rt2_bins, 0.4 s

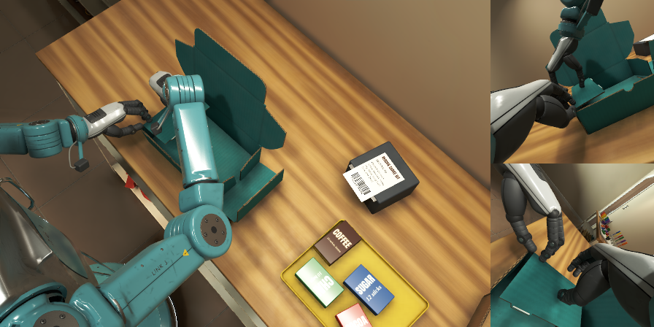R 525 114 876, 14 3 -99, 14 99 5, 40, tips 15 19 124, 21 74 125, 4 74 125. L 424 127 853, 40 -25 -88, -91 -12 -39, 7, tips 18 -60 114, 21 -84 126, 4 -82 126. Base. Camera 217 -461 1858, 29 31 -90, 71 -71 -2

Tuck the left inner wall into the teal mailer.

0 128 129 95 132 127 129 148 128 128 128 128 128 128 128 128 128 128 128 128 128 128 128 241 128 129 129 128 128 128 128 128 128 128 128 128
